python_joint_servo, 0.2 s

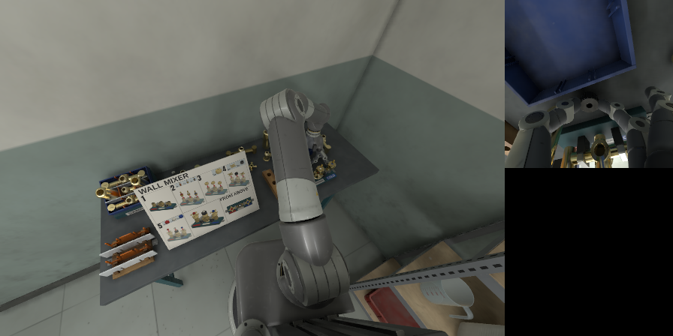R joints -7 61 -44 84 18 73 31, 600 -228 29, -18 0 -98, -11 -99 2, 27, tips 0 -25 175, 30 104 172, 0 25 177, -30 104 172. Torso joints 808. Camera 13 147 819, 59 -8 -80, -13 -99 0
arm.servo_j([-0.118, 1.065, -0.765, 1.464, 0.321, 1.267, 0.534])
arm.gripper.move(0.027)
arm.move_thumb(0.000, -0.025, 0.175)
arm.move_index(0.030, 0.104, 0.172)
arm.move_middle(0.000, 0.025, 0.177)
arm.move_ring(-0.030, 0.104, 0.172)
torso.move(0.808)

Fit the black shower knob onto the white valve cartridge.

arm.servo_j([-0.118, 1.046, -0.772, 1.458, 0.296, 1.293, 0.527])
arm.gripper.move(0.012)
arm.move_thumb(0.000, 0.001, 0.164)
arm.move_index(0.030, 0.097, 0.175)
arm.move_middle(0.000, -0.015, 0.158)
arm.move_ring(-0.030, 0.099, 0.174)
